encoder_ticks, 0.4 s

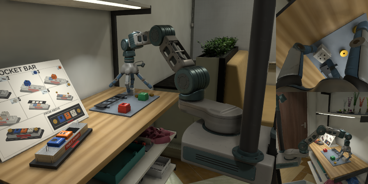R joints 19 0 38 69 0 72 -131, 669 -202 46, 0 0 -100, -38 92 0, 49, tips 0 -34 157, 124 0 139, 0 34 157, -124 0 138. Torso joints 516. Base. Camera -159 871 392, 56 -78 -26, -82 -58 -2
2260,2042,2486,2836,2053,2869,558,49,0,-34,157,124,0,139,0,34,157,-124,0,138,516,0,0,2048

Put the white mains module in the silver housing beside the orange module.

2260,2042,2486,2836,2053,2870,558,23,0,-26,157,123,0,138,0,25,156,-124,0,138,516,0,0,2048
